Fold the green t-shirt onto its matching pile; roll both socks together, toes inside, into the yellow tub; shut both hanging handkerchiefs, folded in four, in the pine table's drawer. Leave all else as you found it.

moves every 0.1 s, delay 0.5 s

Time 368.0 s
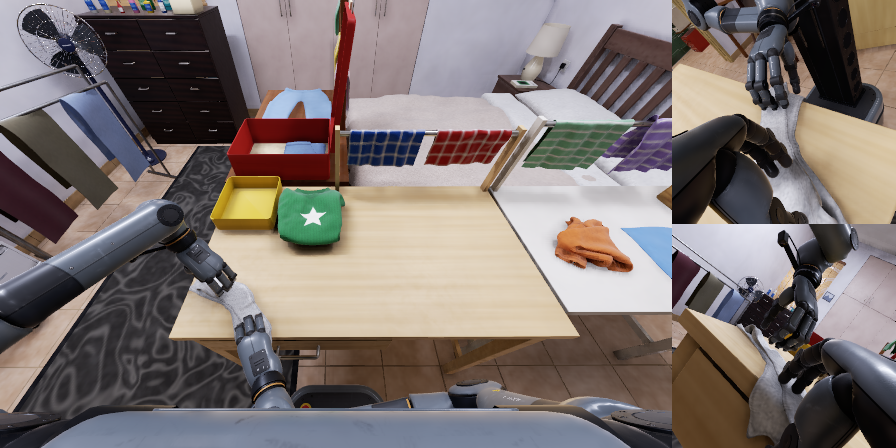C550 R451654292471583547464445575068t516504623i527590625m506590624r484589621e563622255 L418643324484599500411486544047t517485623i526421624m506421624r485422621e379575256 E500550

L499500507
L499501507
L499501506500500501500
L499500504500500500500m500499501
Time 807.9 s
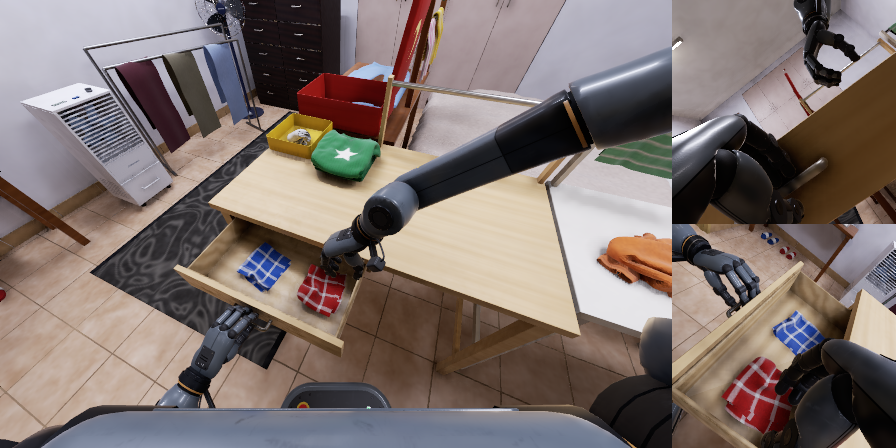C550 R505620320517598487408521534038t517519624i526574624m506574624r485574621e584509302 L447652301536558574476582447022t517473624i525434625m506434625r486434621e432596183 E500550

R489509501500500499500
R490512501e482505505
R490515500500499499500e479505504
R491517500e478506504
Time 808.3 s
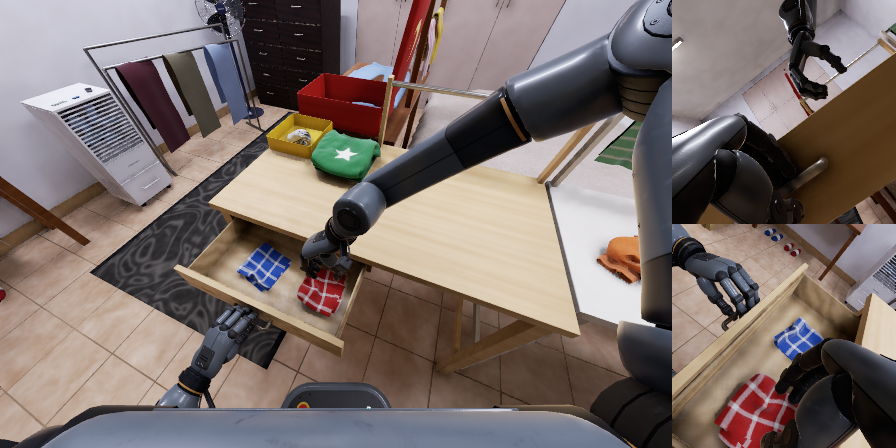C550 R495622320520597485408524532039t517519624i526575624m506575624r485575621e571509307 L447652301536558574476582447022t517473624i525434625m506434625r486434621e432596183 E500550

R491518501500500499500
R492519500500500499500
R492519500500500499500
R493518500500500499500
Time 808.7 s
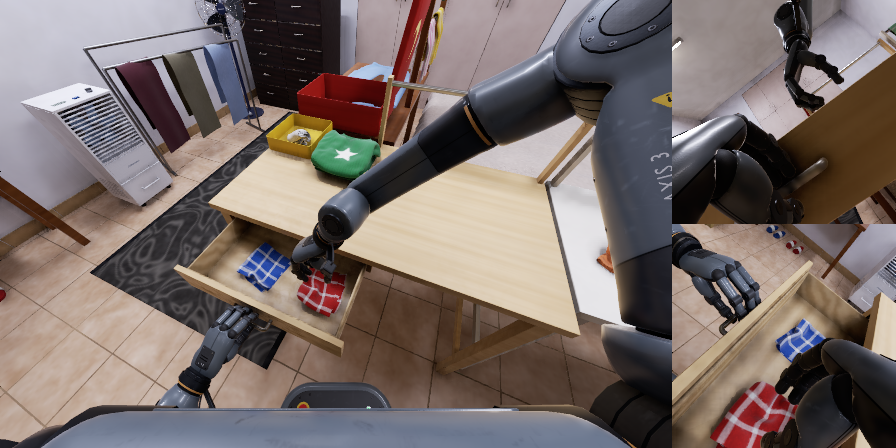C550 R490627320521597485409525532039t517519624i526575624m506575624r485575621e563511309 L447652301536558574476582447022t517473624i525434625m506434625r486434621e432596184 E500550

R494517500500500499500
R495515500500499499500
R496512500500499499500
R497508500500500499500
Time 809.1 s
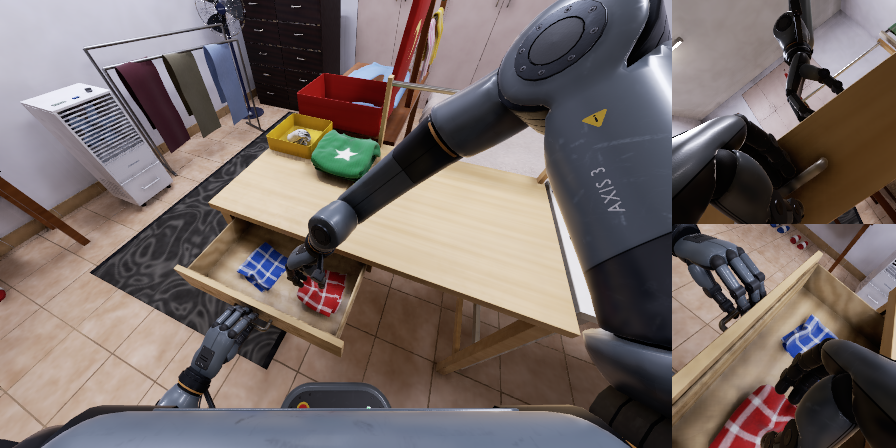C550 R486635320523596484409527531039t517519624i526575624m506575624r485575621e554515312 L447652301536558574476582447022t517473624i525434625m506434625r486434621e432596183 E500550

R498505500500500499500
R500503500
R501503500
R501504500
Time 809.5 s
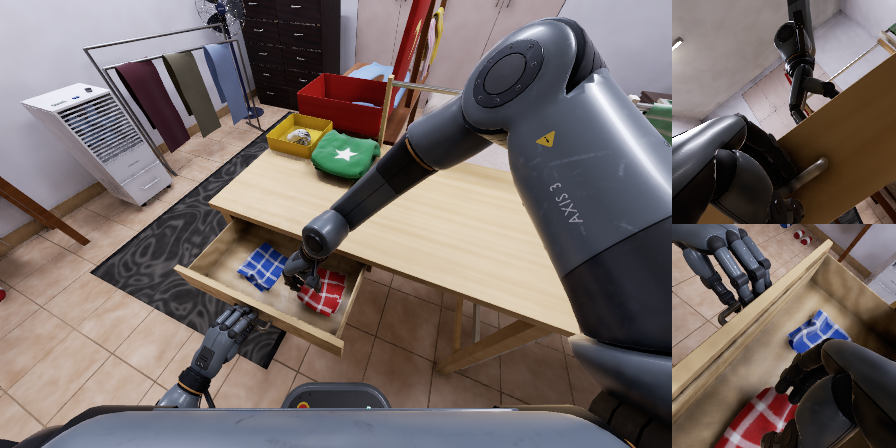C550 R483642320525595484409529530039t517519624i526575624m506575624r485575621e549521313 L447652301536558574476582447022t517473624i525434625m506434625r486434621e432596183 E500550

R502506499
R502507499
R502508499
R503509498
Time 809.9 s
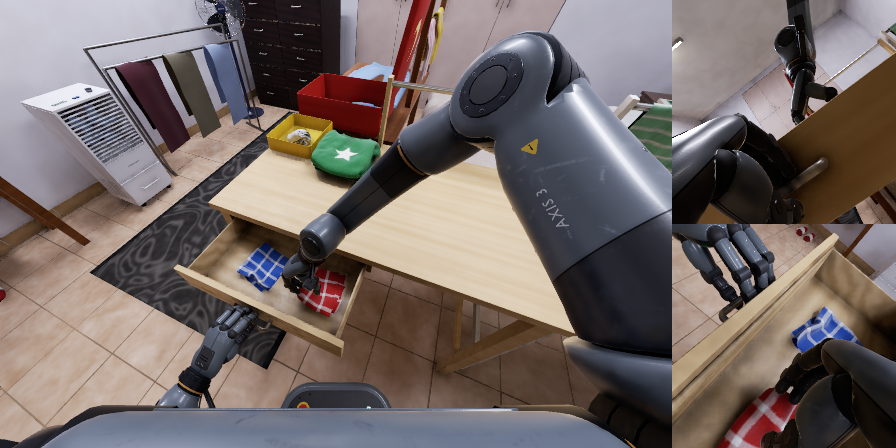C550 R483645320526595484410530530039t517519624i526575624m506575624r485575621e546523314 L447652301536558574477582447022t517473624i525434625m506434625r486434621e432596183 E500550

R503509498
R503509499
R502508499
R502507499
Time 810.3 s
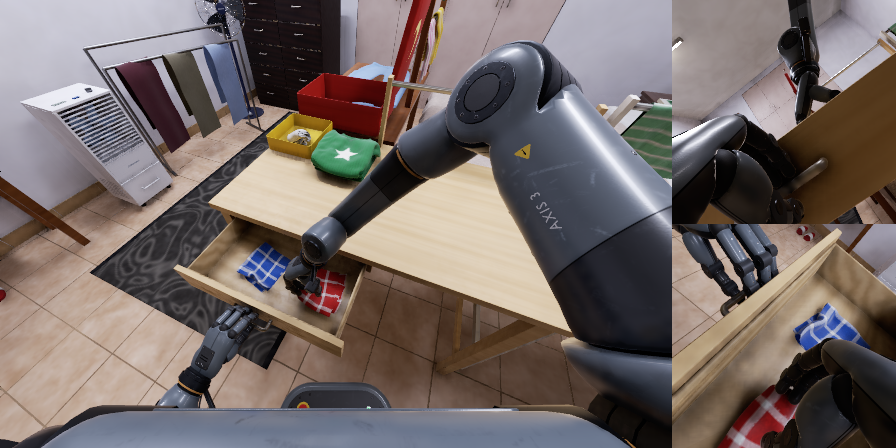C550 R483647320526595484410530530039t517519624i526575624m506575624r485575621e546525314 L447652301536558574476582447022t517473624i525434625m506434625r486434621e432596184 E500550

R502506499
R502505500
R501503500
hold
